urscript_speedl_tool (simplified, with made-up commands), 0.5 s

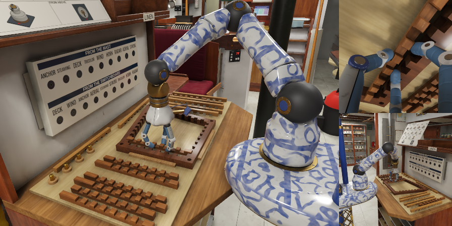R -36 442 686, 2 100 2, -39 3 -92, 38, tips 0 -12 148, 29 18 147, -30 17 147. Base. Camera 487, -1 43 90, 100 2 0

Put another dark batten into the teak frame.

speedl(in_tool([0.000, 0.000, 0.000, 0.00, 0.00, 0.00]), a=5)
rq_move(180)
set_thumb([0.000, 0.003, 0.001])
set_index([0.004, 0.000, 0.000])
set_middle([-0.002, 0.000, 0.000])
set_base([0.000, 0.000, 0.000])
